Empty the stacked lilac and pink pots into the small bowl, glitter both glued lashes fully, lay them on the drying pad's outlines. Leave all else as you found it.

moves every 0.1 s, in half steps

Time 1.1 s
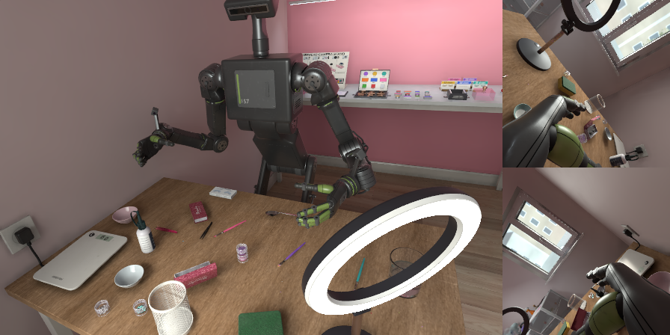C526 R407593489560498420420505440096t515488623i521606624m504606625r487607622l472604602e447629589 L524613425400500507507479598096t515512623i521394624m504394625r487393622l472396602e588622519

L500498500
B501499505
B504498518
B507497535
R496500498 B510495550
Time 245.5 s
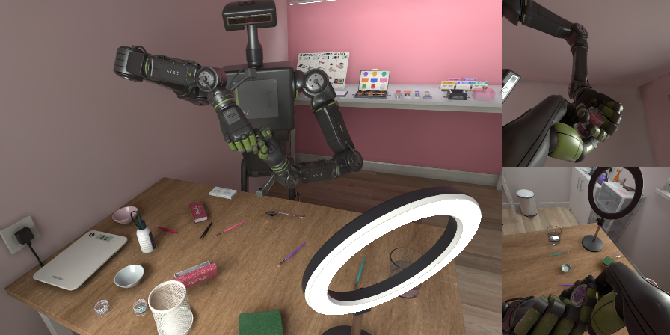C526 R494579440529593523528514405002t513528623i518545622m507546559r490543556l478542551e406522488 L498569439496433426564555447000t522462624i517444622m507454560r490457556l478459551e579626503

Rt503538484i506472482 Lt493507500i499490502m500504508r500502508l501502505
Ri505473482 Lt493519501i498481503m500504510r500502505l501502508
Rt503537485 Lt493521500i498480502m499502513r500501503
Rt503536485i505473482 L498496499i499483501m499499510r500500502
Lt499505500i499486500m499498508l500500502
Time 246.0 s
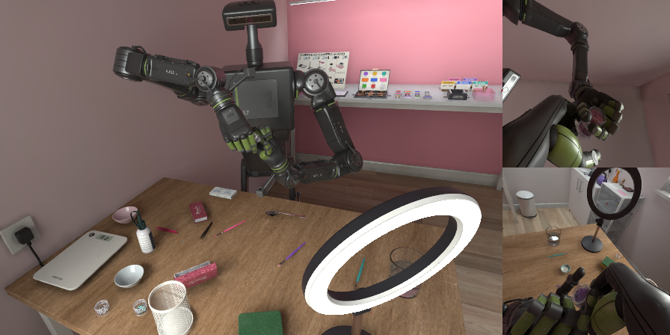C526 R494579439530593522527514405002t513529623i518545622m506546560r490543556l478542551e406522488 L499570439497433426564556447026t514483624i515427625m506457572r490459563l479461559e579626504

Li500488500m500499507r500500502
Rt506536486i505475484 Lt501498500m500498507r500500502
hold
Li500491500r500501501
L495492502502498501500
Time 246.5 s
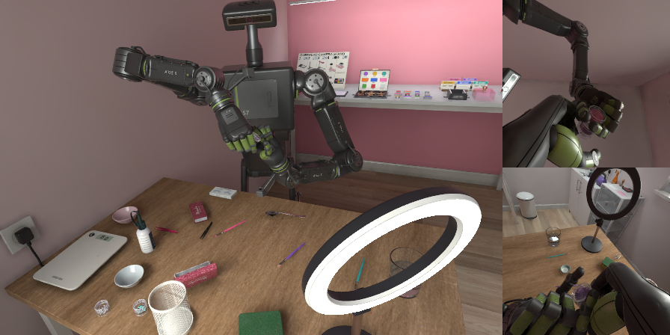C526 R494579439530593522528514405002t516529623i518546622m506546560r490543556l478542551e405522489 L499570438497433426564556447026t515482624i515424625m506457575r490459566l478461560e579626504

Li500492500
L494496504
L495498507i500493500m500499503
L496500509m500499502
L498498510
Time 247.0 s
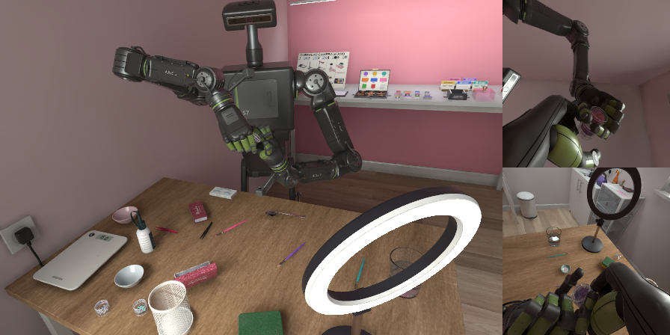C526 R494579440530593522528514405002t516529623i518545622m506546560r490543556l478542551e405522489 L499570439498434425564557448027t515482624i515423625m506456576r490460566l478461560e579627505

L501498509i501494500m500499501
L504498510
L510498513i500495500m500500499
L515498517i500496500m500501497
Rt502533487i505477486 L518498518i500499500
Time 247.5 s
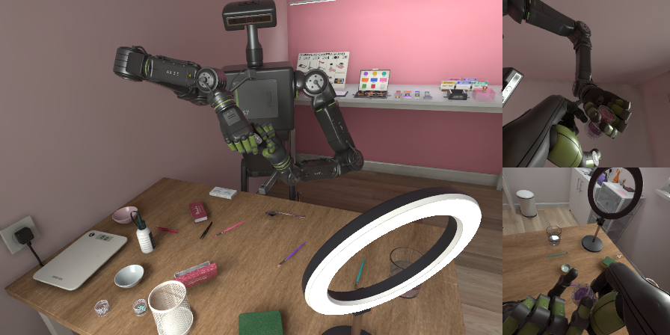C526 R494580440529593522528514405002t516529623i518546622m507546560r490543556l478542551e406522488 L502570443498434425564557448029t515482624i515418625m506456576r490460566l478461560e581627507

R499500502502500501500t501525492i503483491 L518498520495500496500i500505500
R499500502507496499500 L515500521483502489500i500506500
R499500502510494497500 L511502520475506481500
R500500500510492497500 L511504511472506478500
R500500500510492497500 L510506506472504478500
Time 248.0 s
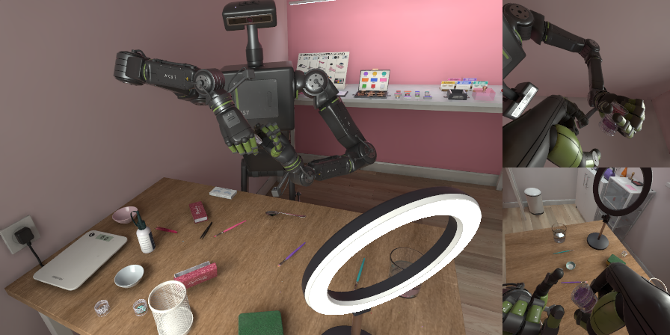C526 R494580440529591530533520408003t516529623i518547623m507546560r490543556l478542551e406525487 L505570447485422439569536437026t515482624i515424625m506456574r490460566l478461560e592621505

R500500504512492498500 L509506504472504478500
R498498504512494498500 L509506504472506478500
R499498502512494498500 L510506502472506478500
R499500502510492496500 L509506499472506478500
R499502502510492496500 L507504499472504478500
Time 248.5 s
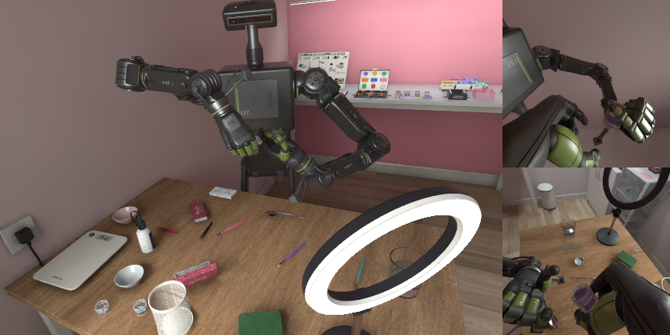C526 R494581440529586541539529413003t516529623i518547623m507546560r490543556l478542551e406530484 L507572448465415462570504428026t515482624i515424625m506457574r490460566l478461560e600610498

R499500502510494497500 L506504496472504478500
R500500504512492498500 L506504496472506478500
R500498504512492498500 L507504494473506476500e515458474
R499500502510492497500 L509504495473504476500e516458476
R499500502510494497500 L509500495475504477500e513462479
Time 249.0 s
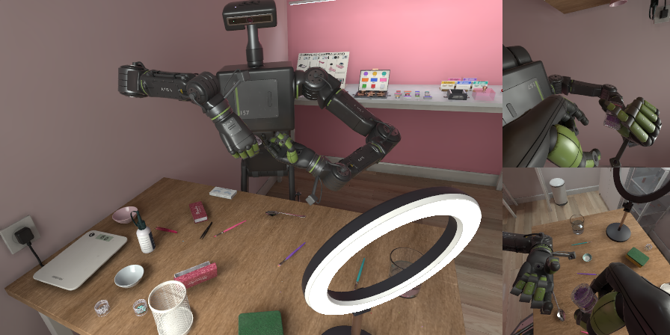C526 R494581441527581552546536419003t516529623i518547623m507546560r490543556l478542551e408534482 L508574447445418486563470429026t515482624i515424625m506457574r490460566l478461560e604600491

R499500502510494497500 L509500495475504477500e510464480
R499498502510492497500 L509498493473504476500
R498500504512492498500 L509498493473502476500
R498500504512494498500t500525492i503481490 L507496492473502476500
R499500502510494497500 L507494492473504476500
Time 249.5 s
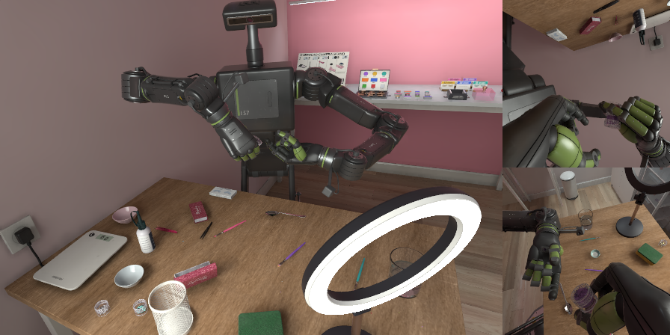C526 R494581441525575562552543426003t515529623i518547623m507546560r490543556l478542551e410537479 L510574445428431507551440439026t515482624i515424625m506457574r490460566l478461560e607590486

R499500502508494497500 L507492494476504475500
L507492494476502475500
L505490493473502476500
L502490494473502476500
L502490494474500474500
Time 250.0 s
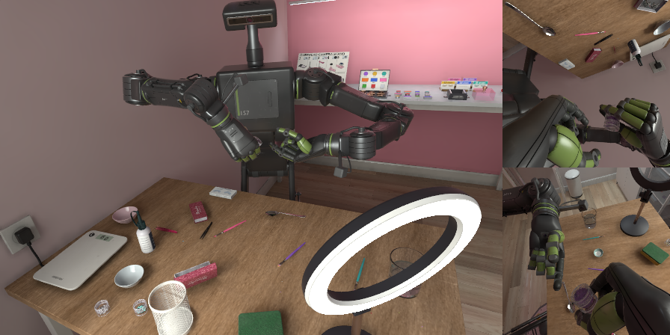C526 R494582441525573564554545429003t515529623i518547623m507546560r490543556l478542551e411539478 L512573444414453523533417455026t515482624i515424625m506457574r490460566l478461560e608580482

L502488494476500475500
L500486496476500475500
L500486496474500474500
L500486496474500474500
L499484497475500477500
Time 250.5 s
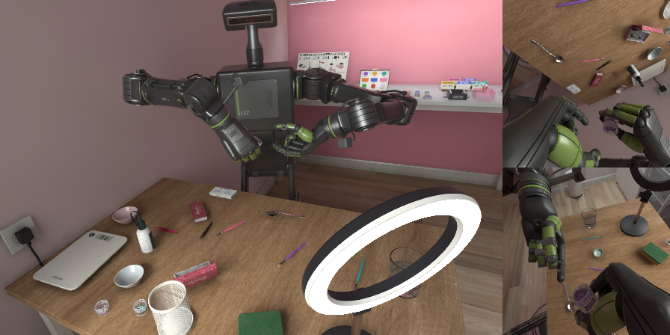C526 R494582441525573564554545429003t515529623i518547623m507546560r490543556l478542551e411539478 L512571442407481531512403477026t515482624i515424625m506457574r490460566l478461560e608571480

L499482497473500476500
L499482497474500474500
L498484499474498474500
Re503502497 L497484501474498474500e496458494
L495482502475498477500
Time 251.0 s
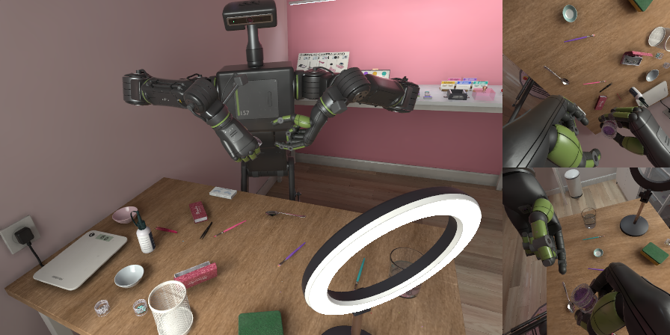C526 R494582441525573564554545429003t515529623i518547623m507546560r490543556l478542551e411539478 L512569441405509531491400499026t515482624i515424625m506457574r490460566l478461560e607561478

L493482501475498477500
L492484503474498474500
Rt502525493i503480489 L491484505474498474500
L490484504473496476500
L490484504475496477500
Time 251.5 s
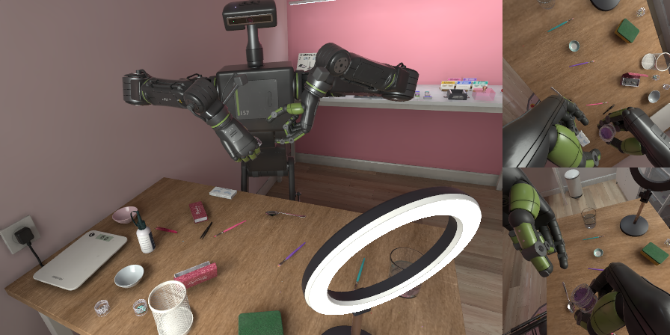C526 R494582441525573564554545429003t515528623i518547623m507546560r490543556l478542551e411539478 L510566441410537523468408523026t515482624i515424625m506457574r490460566l478461560e605551476

L489486506475496477500
L489488506473496476500
L487486505473496476500
L486486507472496478500
L488488508472496478500
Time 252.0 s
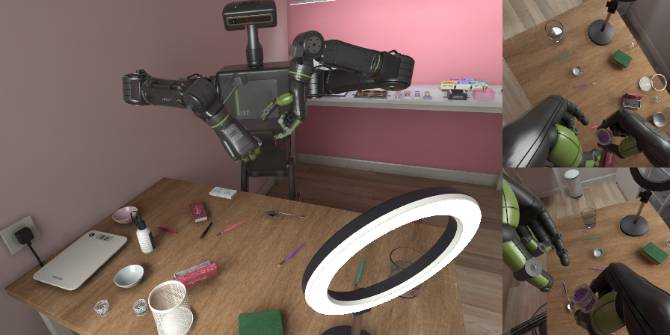C526 R494582441525573564554545429003t515528624i518547623m507546560r490543556l478542551e411539478 L507564442421562505446428544026t515482624i515424625m506457574r490460566l478461560e599542473

L488488508473496476500
L491490507478496480500
L493494506
hold
hold
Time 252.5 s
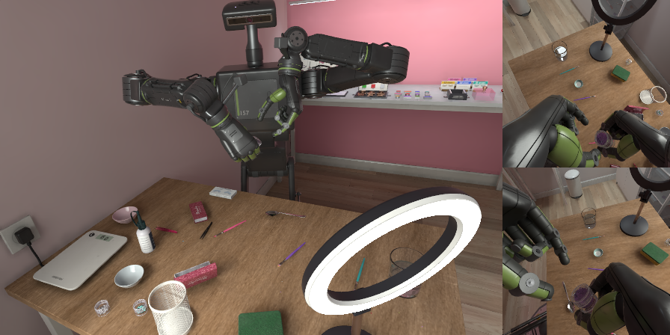C526 R494582441525573564554545429003t515528624i518547623m507546560r490543556l478542551e411539478 L506563442429570495438440551026t515482624i515424625m506457574r490460566l478461560e595536472

hold
hold
Lt500501500i500499500
Lt500506501i501492501m499500509
Lt500517502i504484502m498488532
Lt500525500i505476499m499459547
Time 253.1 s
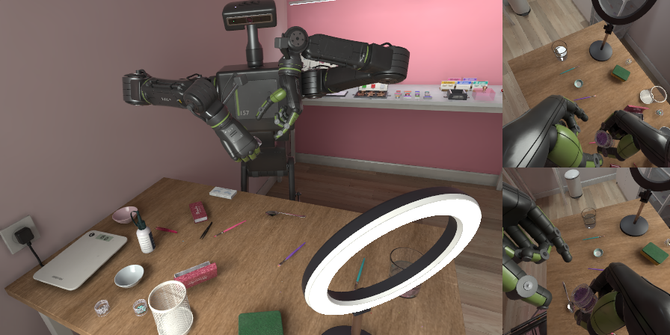C526 R494582441525573564554545429003t515528624i518547623m507546560r490543556l478542551e411539478 L506563442429570496438440551045t515493626i518412627m505453596r490460566l478461560e595536472

Rt503525492 Lt500524498i506479498m500445539
Li505486497m502451518
Lm502472503
Lm501488500
hold
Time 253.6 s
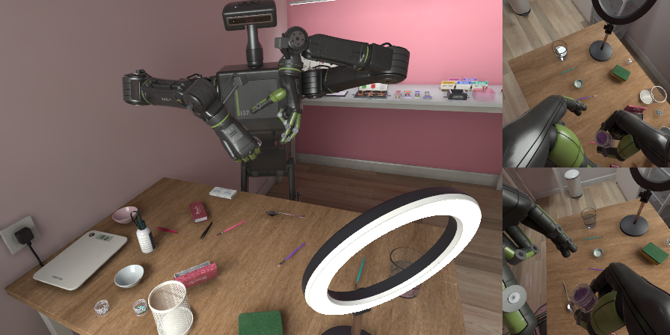C526 R494582441525573564554545429003t515529623i518547623m507546560r490543556l478542551e411539478 L506563442429570496438440551096t515512623i524394624m506394626r490460566l478461560e595536472

hold
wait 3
L497502503t500483501i500516501m500512499
L495504502
L495506502t500486501i500513501m500511500
L495506502498500499500t500488500i500511500m500512500
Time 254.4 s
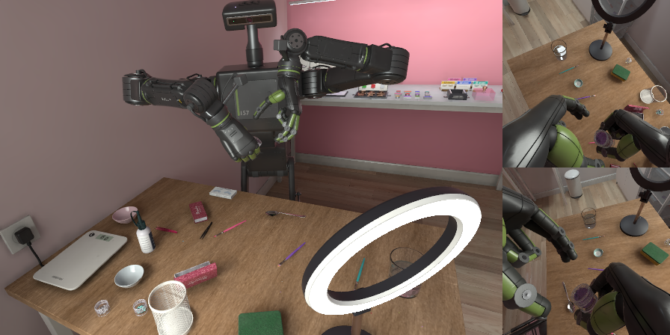C526 R494582441525573564554545429003t515529623i518547623m507546560r490543556l478542551e411539478 L505564442429570496438440551072t515495624i523410626m506406625r490460566l478461560e594537472

L493506501t500486500i500512500m500512500
L493506501m500512500
L496506500t500496500m500511500
L496504500t500498500i500504500m500505500
L493504501t500498500m500505500
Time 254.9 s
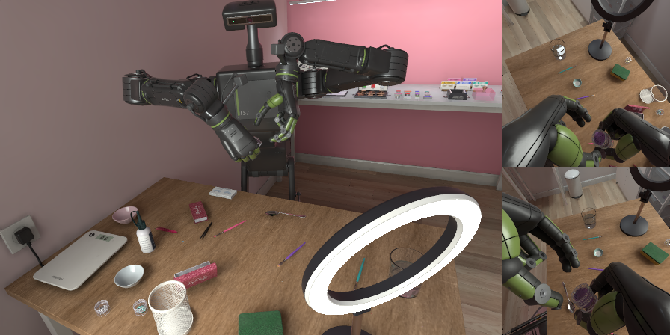C526 R494582441525573564554545429003t515529623i518547623m507546560r490543556l478542551e411539478 L504566442429570495438441551046t515483624i523423625m506423625r490460566l478461560e593537471

L493504501t501492499i500505499m500503499l501500499
L495506502499500497500t500499500i500501500m500502500l501500500
L495506502t501491498i500505499m500504499r500500499l500500499
L495506502t500503500i500499500m500500501r500500501l500500501
L493506501l500500501e496498498
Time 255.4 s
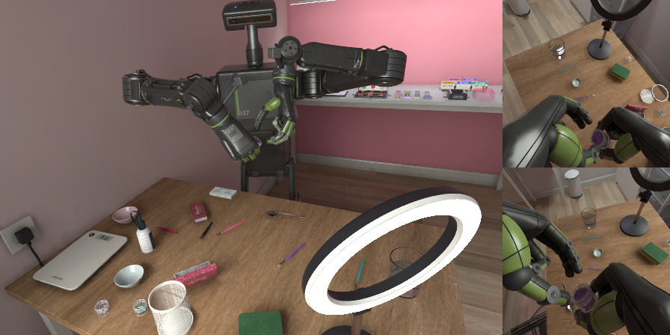C526 R494582441525573564554545429003t515529623i518547623m507546560r490543556l478542551e411539478 L503569441430571495437441551036t516478624i523427625m506426625r490460566l479461560e592538470

L493506501t499505501r500500501l501500500e496496498
L493504501m500499500
L493506501l500500499
L490508503
L490508503
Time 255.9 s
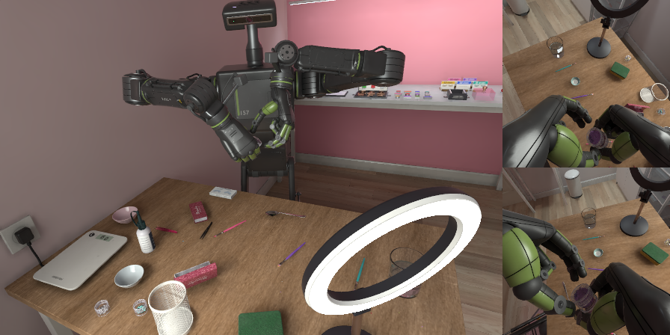C526 R494582441525573564554545429003t515529623i518547623m507546560r490543556l478542551e411539478 L500571441430571495437441551042t515482624i523425625m506425625r490460566l479461559e591538469

L490508503
L490506503
L491506501
L494504500
L497500501
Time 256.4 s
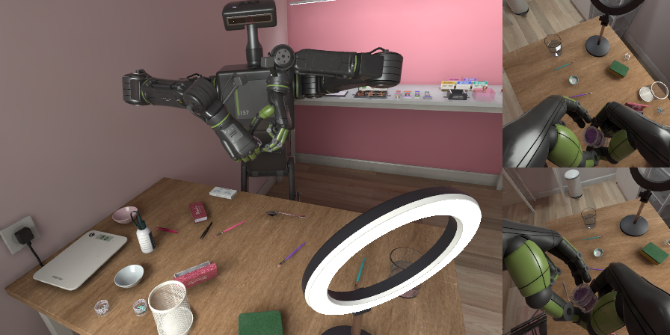C526 R494582441525573564554545429003t515529623i518547623m507546560r490543556l478542551e411539478 L498573441430571495437441551042t515482624i523425625m506425625r490460566l479461559e589538468

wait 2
Lt500495500i500504501m500505500
hold
Lt500495500i500504500m500505500
Lt500496500i500506500m500505500
Lt500496500i500506500m500505500
